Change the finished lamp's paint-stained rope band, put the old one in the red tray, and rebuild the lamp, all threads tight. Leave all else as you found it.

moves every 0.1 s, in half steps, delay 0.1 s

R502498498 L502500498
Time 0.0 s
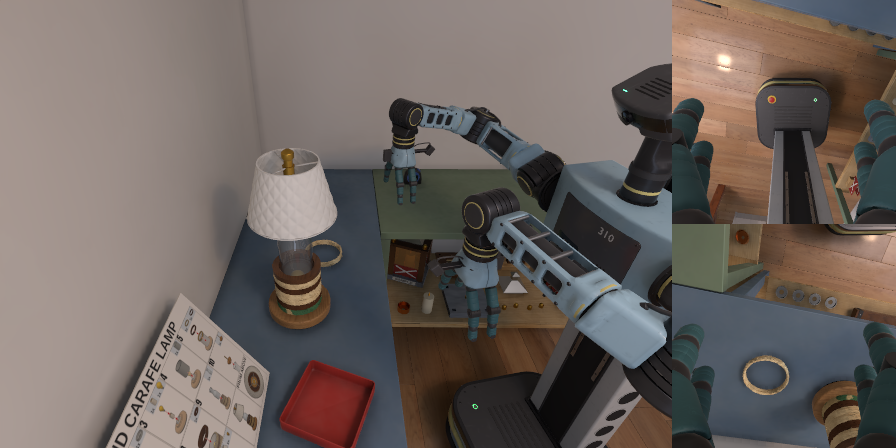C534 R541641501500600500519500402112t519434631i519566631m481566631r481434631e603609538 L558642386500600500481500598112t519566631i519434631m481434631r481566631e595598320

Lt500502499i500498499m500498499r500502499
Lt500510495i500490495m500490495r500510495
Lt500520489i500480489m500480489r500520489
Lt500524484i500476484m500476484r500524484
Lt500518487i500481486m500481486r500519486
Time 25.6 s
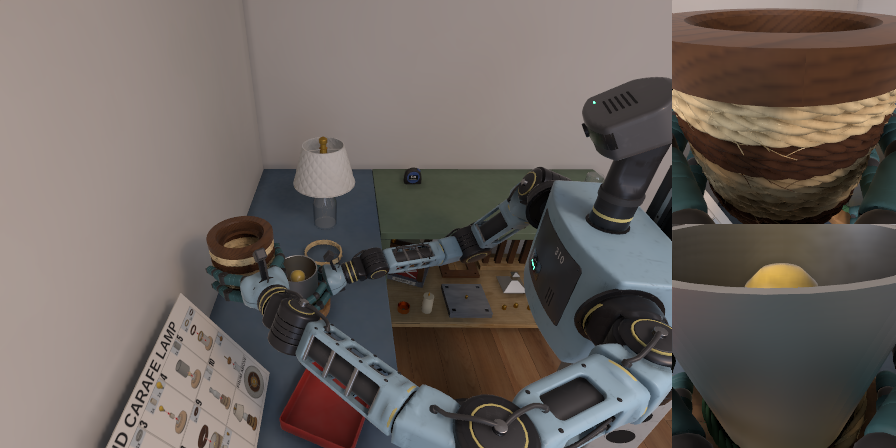C534 R468688445405526481480500598112t518421623i519579623m481580623r481421623e594677479 L450629402450518584586500551112t518567630i519431629m481434630r481566630e540619309

Rt500511507i500489507r500511507
Rt500505503m500493504
Rt500505503i500495503m500494504r500505503
Rt500501501m500497502
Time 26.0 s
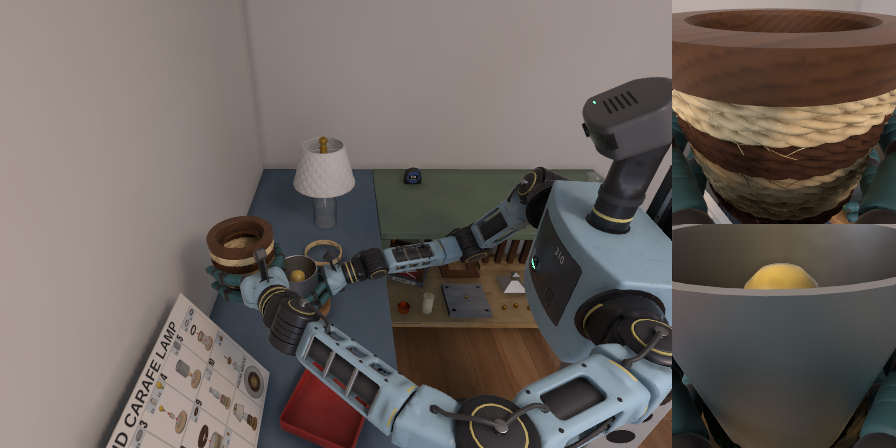C534 R468688445405526481480500598112t518429628i519570629m481573628r481428628e594676479 L450629402450518585586500551112t518567630i519431629m481434630r481566630e540619309

Rt500507503i500492503m500489504r500510504
Rt500513504i500482505m500479506r500521506
Rt500517504i500475506m500471507r500529507
Rt500497500i500504499m500498502r500503502
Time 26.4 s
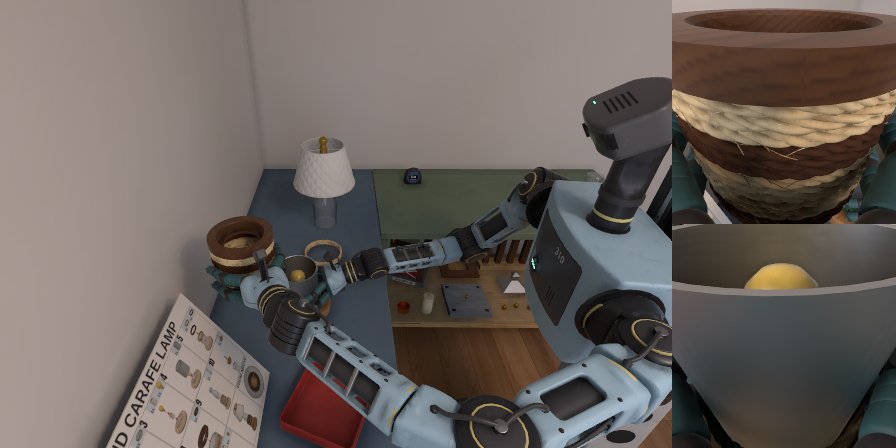C534 R468688445405526481480500598110t518436631i519563631m481569629r481431629e594676479 L450629402450518585586500551112t518567630i519431629m481434630r481566630e540619309

Rt501495499i500507499m500498502
Rt501495499i500507498r500503502
Rm500495502
Ri500500499m500494503r500506503
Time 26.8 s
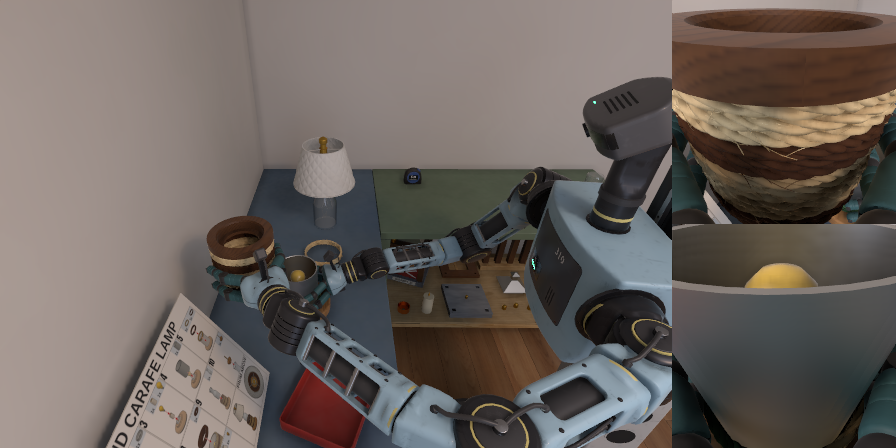C534 R468688445405526481480500598112t519430630i519570629m481571629r481428628e594677479 L451629402450518585586500551112t518567630i519431629m481434630r481566630e540619309

Ri500498500m500493503r500507503
Rt500501500m500493503r500508504
Rm500492503r500509504
Rt499502500m500492503r500510504
R502492500m500492503
R504478500m500491503r500511504
R504456500r500511504
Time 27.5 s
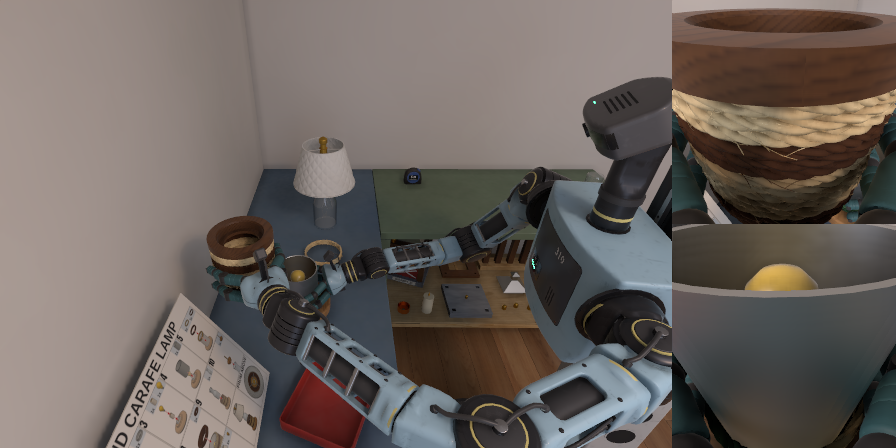C534 R469687445405526481480500598112t518432630i519568630m481571629r481429629e594676480 L450629402450518585586500551112t518567630i519431629m481434630r481566630e540619309

R504434500m500490504r500511504 L504496500
R502414500m500489504r500512504
R502404500e477476523
R502398500m500488504r500512504e471472523
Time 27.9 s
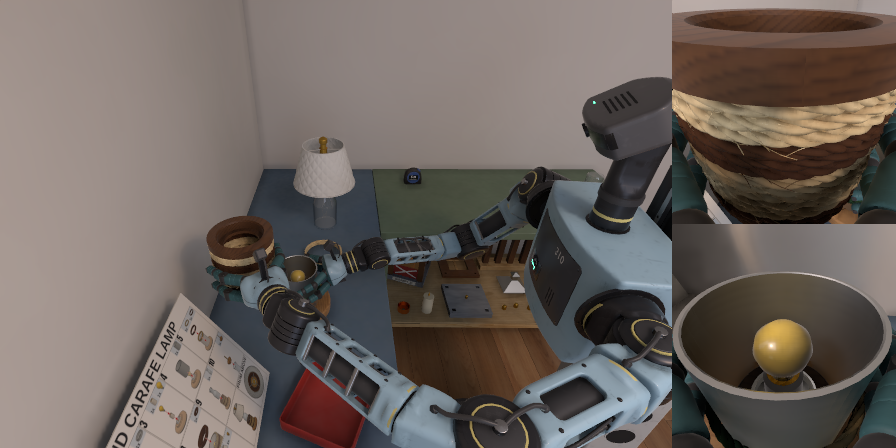C534 R469677445405526481480500598112t518432630i519568630m481571629r481430629e593675481 L451629402450518585586500551112t518567630i519431629m481434630r481566630e540619309

R502396500m500488504e469472521
R504402498m500487505e469474515
R506412494r500513504e470476509
R517426475500498496500r500513505
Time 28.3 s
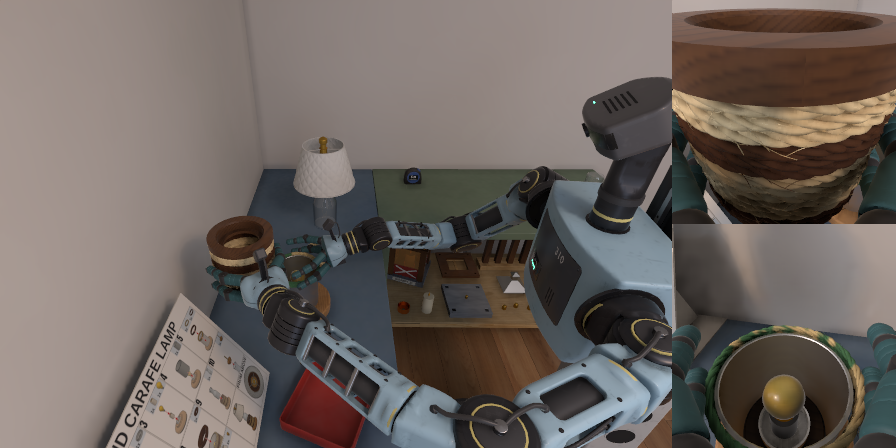C534 R469660445405526481480500598112t518432630i519568630m481570629r481430629e587670485 L450629402450518585586500551112t518567630i519431629m481434630r481566630e540619309

R530438447502496492500m500486505r500514505
R544450416503494488500m500485506
R553462391503494484500
R556476375505494480500m500485506e457496442
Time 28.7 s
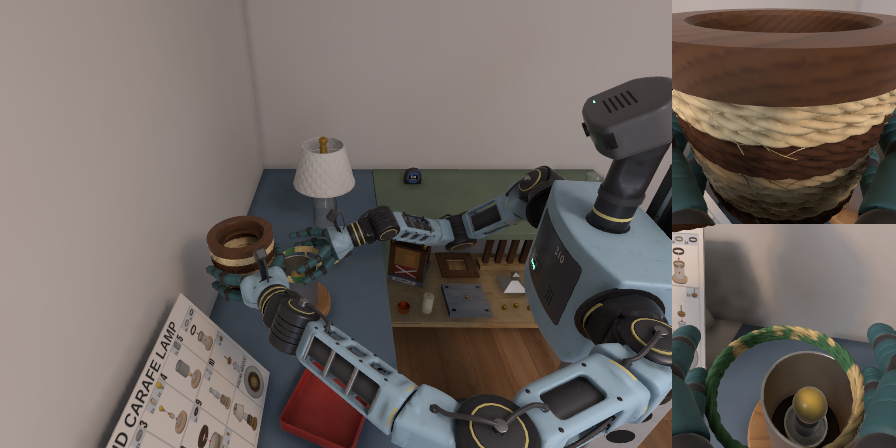C534 R473652436407531479478500598112t518432630i519568630m481570629r481430629e584669483 L450629402450518584586500551112t518567630i519431629m481434630r481566630e540619309

R556490365505494476500m500484506r500515506e453494432
R552502363507492474500e452490424
R546516362507492474500m500483506r500516506e456490416
R542530362507492474500r500517506e462488412
